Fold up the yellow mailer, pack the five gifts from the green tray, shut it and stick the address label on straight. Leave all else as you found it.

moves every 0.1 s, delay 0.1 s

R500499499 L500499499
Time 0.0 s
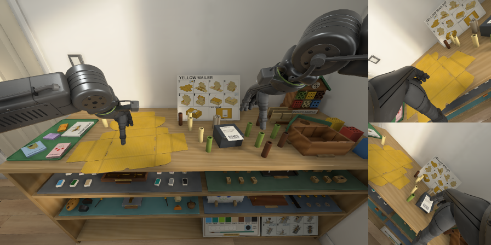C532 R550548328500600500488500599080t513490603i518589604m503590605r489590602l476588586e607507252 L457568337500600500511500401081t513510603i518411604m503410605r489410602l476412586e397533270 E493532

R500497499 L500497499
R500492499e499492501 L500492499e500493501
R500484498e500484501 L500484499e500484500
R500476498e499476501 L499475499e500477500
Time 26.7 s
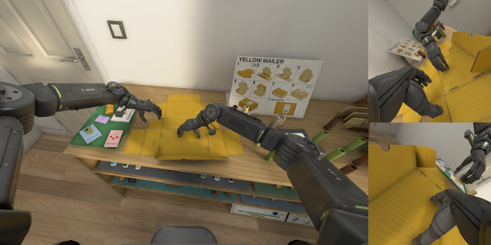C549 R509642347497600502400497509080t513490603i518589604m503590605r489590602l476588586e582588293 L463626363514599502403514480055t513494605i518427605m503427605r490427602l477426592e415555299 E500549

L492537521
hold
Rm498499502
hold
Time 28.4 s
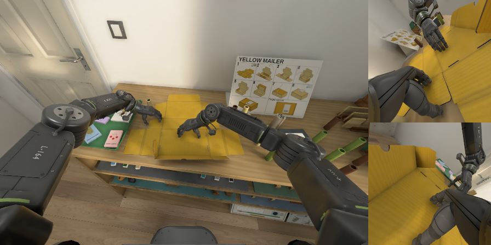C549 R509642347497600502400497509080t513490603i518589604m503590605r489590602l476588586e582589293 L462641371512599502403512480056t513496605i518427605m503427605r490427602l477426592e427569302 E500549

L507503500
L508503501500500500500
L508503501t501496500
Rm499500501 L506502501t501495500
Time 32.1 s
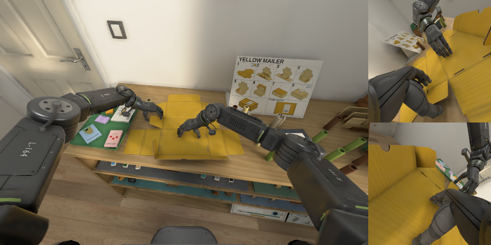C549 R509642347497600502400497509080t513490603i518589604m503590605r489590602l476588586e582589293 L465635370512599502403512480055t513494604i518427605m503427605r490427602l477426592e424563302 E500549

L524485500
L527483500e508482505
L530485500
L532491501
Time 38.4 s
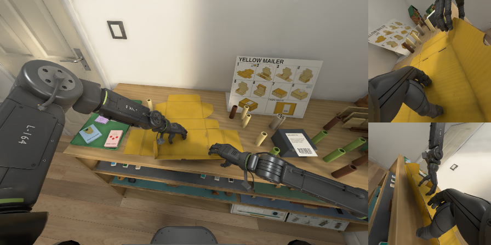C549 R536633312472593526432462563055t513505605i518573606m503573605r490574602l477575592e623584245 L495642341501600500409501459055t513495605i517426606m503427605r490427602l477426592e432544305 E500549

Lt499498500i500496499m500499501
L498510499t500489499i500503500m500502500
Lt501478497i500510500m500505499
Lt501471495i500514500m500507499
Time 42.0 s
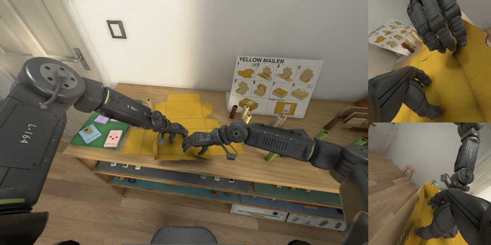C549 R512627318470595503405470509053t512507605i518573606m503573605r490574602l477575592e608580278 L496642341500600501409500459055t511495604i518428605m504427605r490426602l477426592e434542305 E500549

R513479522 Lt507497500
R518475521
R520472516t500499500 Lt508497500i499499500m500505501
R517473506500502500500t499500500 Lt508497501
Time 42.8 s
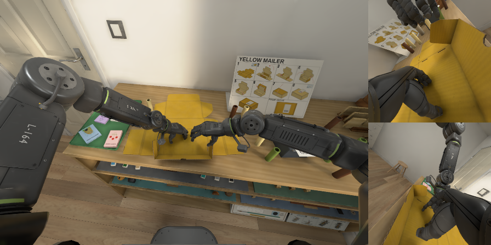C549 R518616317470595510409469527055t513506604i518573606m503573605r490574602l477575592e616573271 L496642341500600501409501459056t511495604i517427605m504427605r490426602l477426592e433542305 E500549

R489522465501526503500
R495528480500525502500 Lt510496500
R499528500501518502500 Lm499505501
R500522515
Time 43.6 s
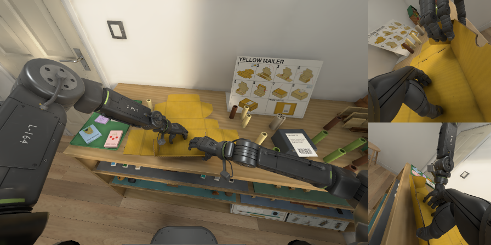C549 R516626317471594519423465553055t513505604i518573606m503573605r490574602l477575592e614586265 L496642341500600501408501460056t513495604i517427605m503427605r490426602l477426592e433543305 E500549

R499493518
R499493506500499499500
R499485488500494499500 Lt509495501
R498476477500490500500
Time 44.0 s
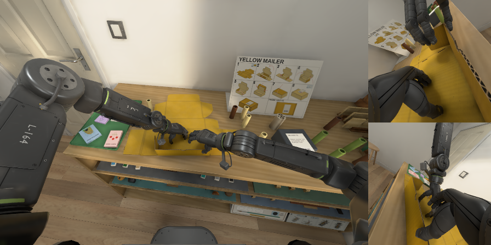C549 R516623320472594519421466552056t513505604i518573606m503573605r490574602l477575592e614584268 L496642341500600501408501460056t513495604i517427605m503427605r490426602l477426592e433543305 E500549

R498480480500491500500
Lm500505501
hold
hold
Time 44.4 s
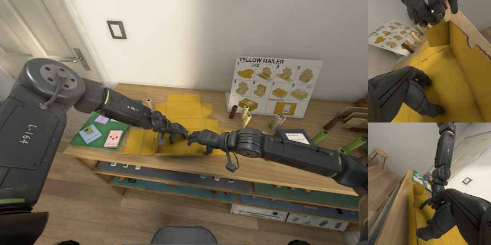C549 R515618315470594517418466545055t513505604i518573606m503573605r490574602l477575592e616580268 L496642341500600501408500460055t513495605i517427605m503427605r490426602l477426592e433543305 E500549

R501500503500499500500
R511499519499495497500
R523497538497491494500
R531494553497488493500 Lt508496500
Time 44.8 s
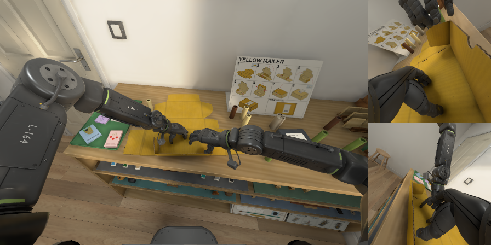C549 R519618321473595514414469541055t513505604i518573606m503573605r490574602l477575592e616575271 L496642341500600501409500460055t513494605i517427605m504426605r490426602l477426592e433543305 E500549

R533493557497487493500
R533493557497486493500
R532495556497486493500
R529505554498489493500
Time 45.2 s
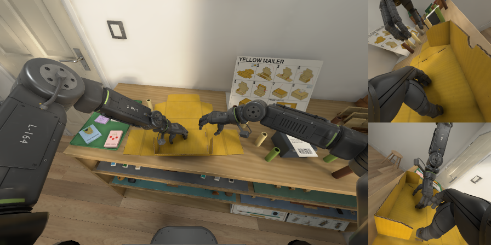C549 R532616341479598506406479527055t513505604i518573606m503573605r490574602l477575592e611571279 L496642341500600501409500460055t513495605i517427605m504427605r490426602l477426592e433543305 E500549

R526516553499492494500 Lt507495500
R522529550499496495500
R520538547499499495500
R516546540500500495500 Lm499505501
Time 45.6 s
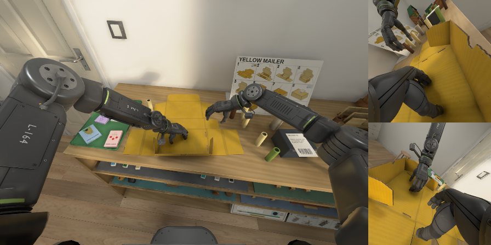C549 R541624359484599502403484521055t513505604i518573606m503573605r490574602l477575592e598575289 L496642341500600501409501460055t513495604i517427605m504427605r490426602l477426592e433543305 E500549

R512548532 Lt507495500
R506536519
R502519508
hold
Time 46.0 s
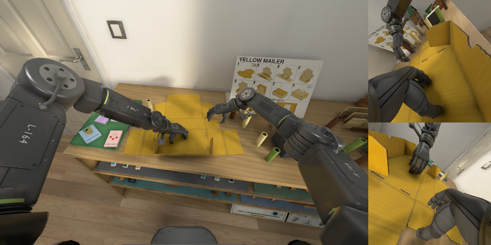C549 R544637368487599502403486521055t513505604i518573606m503573605r490574602l477575592e586580294 L496642341500600501408501460055t513495604i517427605m503427605r490426602l477426592e433543304 E500549

hold
hold
hold
hold
R500501499
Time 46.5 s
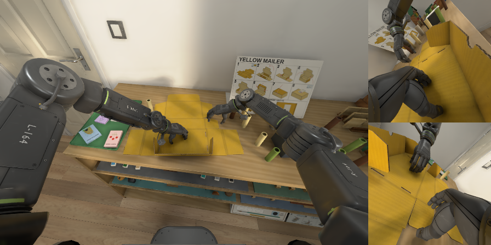C549 R544638368488599503403487521055t513505604i518573606m503573605r490574602l477575592e586580294 L496642341500600501408501460055t513495604i517427605m503427605r490426602l477426592e433543305 E500549

Lm500505501
hold
Lt506495501
hold
hold
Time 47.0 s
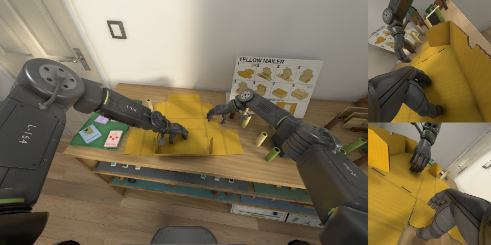C549 R544638368488599503403487521055t513505604i518573606m503573605r490574602l477575592e586580294 L496642341500600501409501460055t513494605i517427605m503427605r490426602l477426592e433543305 E500549

R499505501
R499509503
R498511503
R498509502 Lt506495500
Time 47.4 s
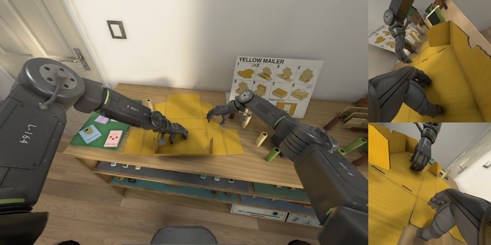C549 R544640369487599503403487521055t513505604i518573606m503573605r490574602l477575592e583581295 L496642341500600501409501459055t513494605i517427605m503427605r490426602l477426592e433542305 E500549

R496505500500500499500
R494502500 Lm500506501
R491501500
R490501500
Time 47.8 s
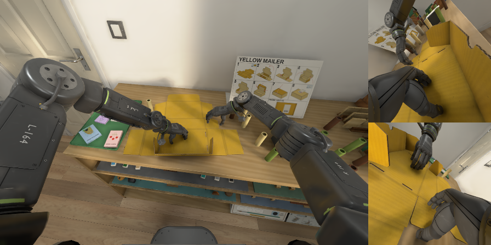C549 R543641369488599503403488521057t512503604i518573606m503573605r490574602l477575592e582581296 L496642341500600501409501459055t513494605i517427605m503427605r490426602l477426592e433543305 E500549

R491501499t501503500 Lt505495500
R493501499
R495499499t501505501
R496497499t502506501e501496502
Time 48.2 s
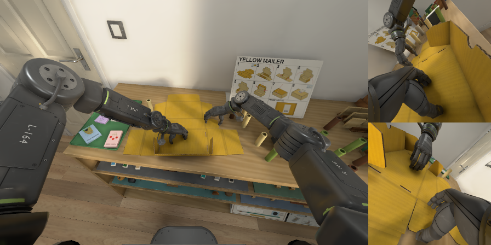C549 R541641369489599503403488521059t511502604i518573606m503573605r490574602l477575592e581581296 L496642341500600501409501459055t513495604i517427605m503427605r490426602l477426592e433543305 E500549

R497494499t502507501 Lm501506500
R498491500t502506500
R497487500
R495483500t502505500
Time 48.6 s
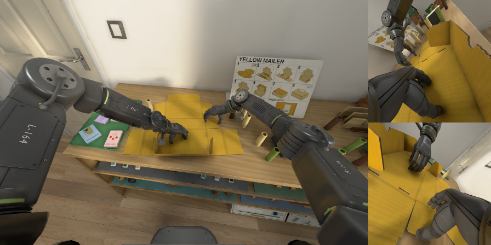C549 R540639369488599503403488521056t513504605i518573606m503573605r490574602l477575592e583579296 L496642341500600501409501459055t513495604i517427605m504427605r490426602l477426592e433542304 E500549

R491479499
R487476499t501506500 Li501500500m500505501
R480475499
R475476499t501507500 Lt504494501
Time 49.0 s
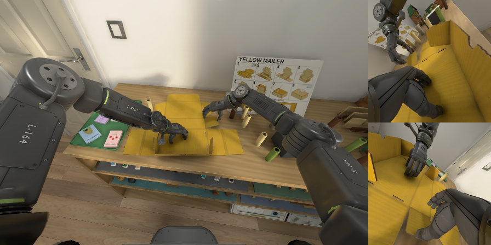C549 R537631369489599503403488521057t512503604i518573606m503573605r490574602l477575592e585576296 L496642341500600501409501459055t513495604i518427605m503427605r490426602l477426592e433543305 E500549

R471481499t502508500
R473485500t502510500
R488490500
R508494500t503511500
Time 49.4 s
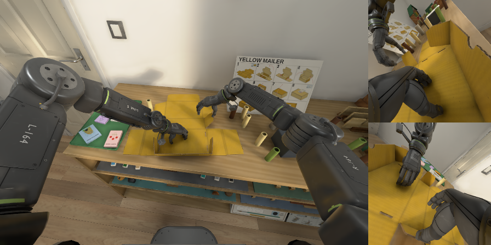C549 R529624369489599503403489521057t512503604i518573606m503573605r490574602l477575592e584574298 L496642341500600501409500459055t513495605i518427605m503427605r490426602l477426592e433542305 E500549

R527502500t502509500
R537510500t500499500e512502494 Li499500500
R534520499t499495500
R526523500t499493500
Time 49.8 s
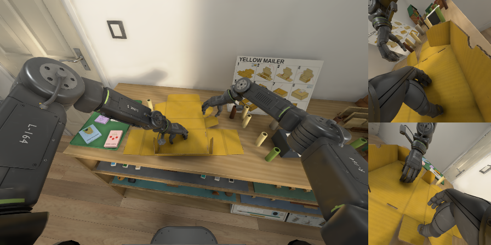C549 R540627369488599503403488521050t514510604i518573606m503573605r490574602l477575592e588574296 L496642341500600501409500459055t513494605i518427605m503427605r490426602l477426592e434542305 E500549

R514518500 Lm501506501
R506509500
Lt504495500
hold
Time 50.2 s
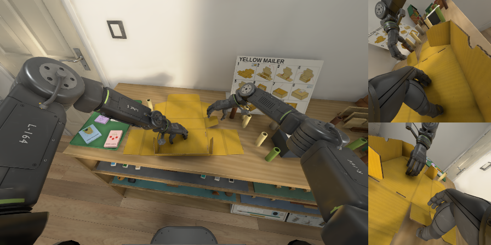C549 R544631369488599503403488521055t513506604i518573606m503573605r490574602l477575592e588576295 L496642341500600501409501459055t513494605i517427605m504427605r490426602l477426592e434542305 E500549

hold
R496510500 Lt503495500m500506501
R492519500
R487517500
R483506500
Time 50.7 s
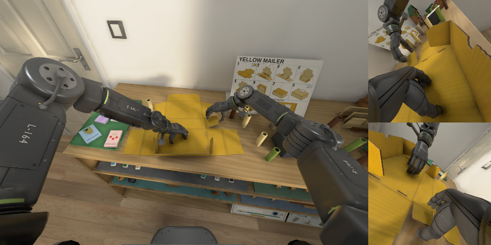C549 R541636369488599502403488521055t513506604i518573606m503573605r490574602l477575592e585578296 L496642341500600501409501459055t513495604i517427605m503427605r490426602l477426592e433542305 E500549

R478492500
R474483499
R470480499
R468482499e492491507
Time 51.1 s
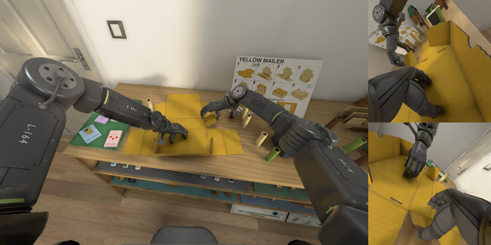C549 R533632369488599503403488521056t513504604i518573606m503573605r490574602l477575592e583577297 L496642341500600501409501459055t513495604i517427605m503427605r490426602l477426592e433542305 E500549

R465488500e487493507
R464495500t500502501e482496508
R464503500
R466510500
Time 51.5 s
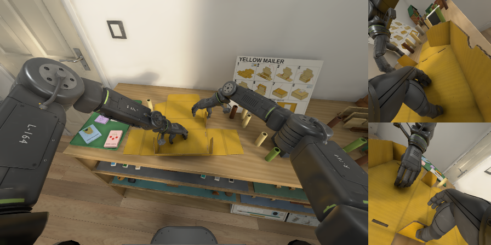C549 R522629369488599503403488521057t513504604i518573606m503573605r490574602l477575592e580575299 L496642341500600501409501459055t513495604i517427605m503427605r490426602l477426592e433542305 E500549

R470517499t500503500
R475521499
R482523499
R488522500
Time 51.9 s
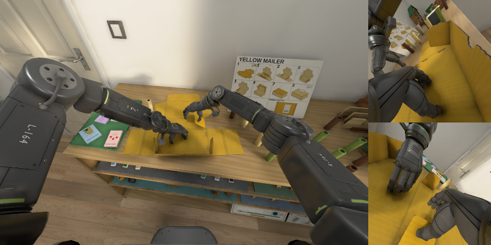C549 R512636369488599502403488521055t512505605i518573606m503573605r490574602l477575592e570579300 L496642341500600501409501459055t513495604i517427605m503427605r490426602l477426592e433543305 E500549

R493515500t500502500
R497505500 Lt503495501
R503491499
R508479500 Lt503495501
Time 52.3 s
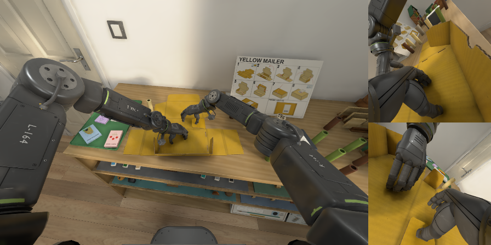C549 R510639369489599503403488521055t512505604i518573606m503573605r490574602l477575592e567580300 L496642341500600501409501459055t513494604i517427605m503426605r490426602l477426592e433543305 E500549

R515468500
R521462500e527481500
R525460499t501500500e528478500
R524460499t500499500
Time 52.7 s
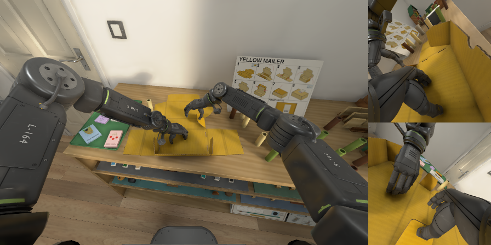C549 R517626369488599503403488521054t512507605i518573606m503573605r490574602l477575592e577574300 L496642341500600501409501459055t513494605i517427605m503427605r490426602l477426592e434542305 E500549

R517472500 Lm501507500
R508486500
hold
Lt502495500m501506500
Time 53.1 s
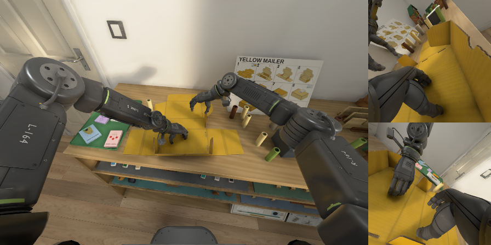C549 R521619369488599503403488521054t513506605i518573606m503573605r490574602l477575592e582570299 L496642341500600501409500459055t513494605i517427605m504427605r490426602l477426592e434542305 E500549

hold
hold
Lt502495500
R503499498t500502500i500498500m500497500r500497500l500498500
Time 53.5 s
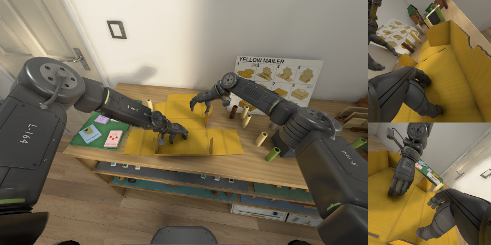C549 R521619369488599503403488521054t513506605i518573606m503573605r490574602l477575592e582570299 L496642341500600501409500459055t513494605i517427605m504427605r490426602l477426592e434542305 E500549

R522497488500502501500t500504500i500496500m500495500r500495500l500495500 L498509497499501500500i501500500m500506501
R544495476500503501500m500495500r500495500 L498509497499502500500
R560493468500504501500t500504500i500496500m500495500r500495500l500496500
R565494465500504501500t500500499i500499500m500499500e559495461 L499509497499503500500i500501500
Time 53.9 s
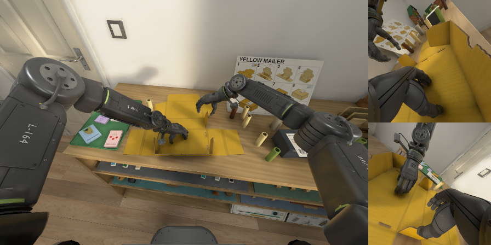C549 R531618364488599504404487523047t513509605i518570606m503568605r490569602l477570592e590571295 L496642340500600501408500460055t513494604i518427605m503427605r490426602l477426592e434542304 E500549

R564501465t501511499i500494500m500497500l500498500e551496460 L499509497499503500500
R563511467499502500500t500501500i500498500m500499500e543498460 L499509497499504500500t501495500
R560522469498501499500t500510499i500495499m500496499 L499509497499504500500
R557533472498501498500t499498501i500500499m500499500 L499509497499504500500t500495500
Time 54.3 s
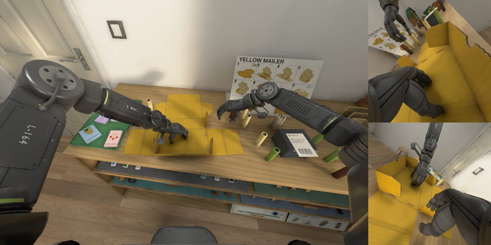C549 R554619352487599505405487527038t513515604i518566606m503566605r490567602l477568592e609569281 L496642341500600501407501463055t514495604i518427605m502428605r490426602l477426592e433543305 E500549

R544547478498500498500t500498500 Lt499494500m502504501
R529554485499500498500i500502500m500501500 L499509497499503500500
R514542492t500498500m500501500 Lt498494500i500499500m503503501
Lm503502501
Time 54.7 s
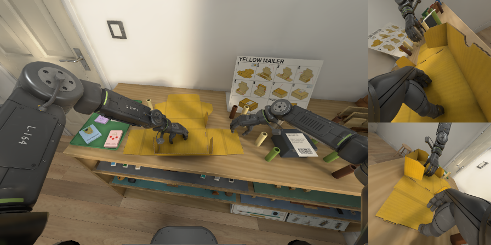C549 R568635345489599503404489527039t513513604i518566605m503565605r490567602l477568592e615574272 L496642341500600501406501466054t515496604i518427605m502429605r490426602l477426592e432544305 E500549

Lt497493500
Lm502500501
R499500500 L499509497t496493501m502500502
Lm502499502
Lt495493501i500499501m501499502
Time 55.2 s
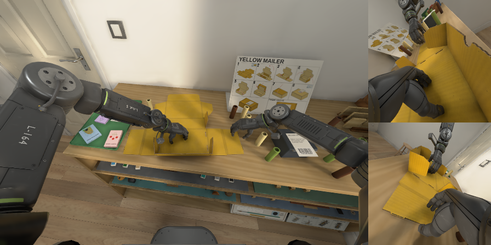C549 R569638344490599503404489527040t513513605i518566605m503566605r490567602l477568592e615576272 L496642341500600501406500466054t515495605i518427605m504430605r490426602l477426592e432544305 E500549

Lt495493500m501498501
R499500501 Li500501500m501497502
hold
Lt495493499m501496501
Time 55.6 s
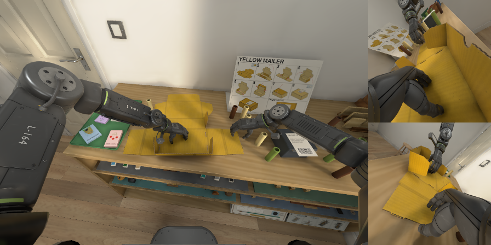C549 R569638345490599503404489527040t513513605i518566605m503566605r490567602l477568592e615576272 L496642341500600501406500466054t514495605i518427605m504429605r490426602l477426592e432544305 E500549

hold
Lt494493499m501495501
Lm501495502
R499503500500498500500 Lt494493500m501495502
R498508500500494500500 Lm501494502
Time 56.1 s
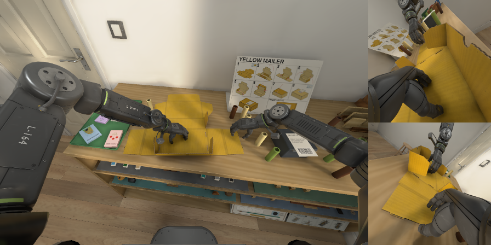C549 R569638345490599503404489527040t513513605i518566605m503566605r490567602l477568592e615576272 L496642341500600501406501466054t514494604i518426605m504429605r490426602l477426592e432545305 E500549

R497511501500493500500 Lt494493500
R497510501
R496507500 Lm501493502
R494504500 Lt493493500
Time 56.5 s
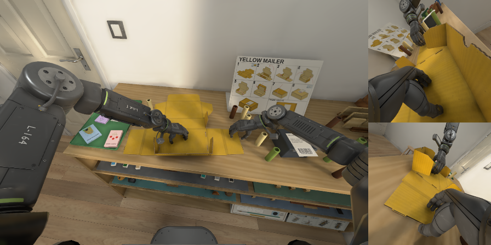C549 R568641345489599502403489521040t513513605i518566605m503566605r490567602l477568592e613578274 L496642341500600500406500466054t513494604i518426605m504429605r490426602l477426592e432544305 E500549

R492501500 Lm501492502
R491501500e498498504 Li500501500
R491501500 Lt493494500m501492502
R492501501t501502500
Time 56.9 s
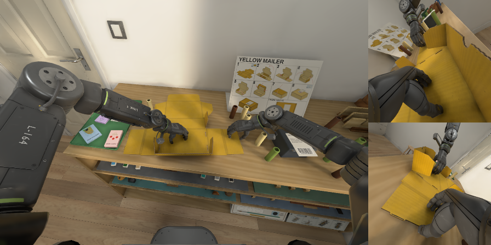C549 R566642345490599502403490521041t512512605i518566605m503566605r490567602l477568592e612578275 L496642341500600500406500466053t513494605i518427605m503428605r490426602l477426592e432545305 E500549

R493500500t501503500 Lm501491502
R495499500
R497496500t502506500 Lm501490502
R498494501 Lt493495499
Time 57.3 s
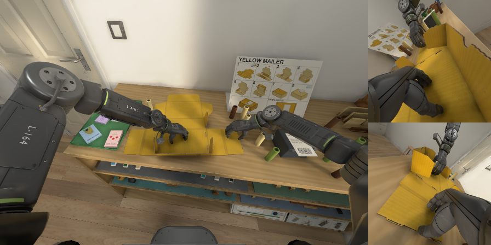C549 R564641345490599502403490521043t512510605i518566605m503566605r490567602l477568592e612577275 L496642341500600500406500466053t513494605i518427605m503428605r490426602l477426592e432545305 E500549

R498489501t502506499
R496485501t502507499 Lm501489502
R493481500 Lt493495499
R490478500t502508499
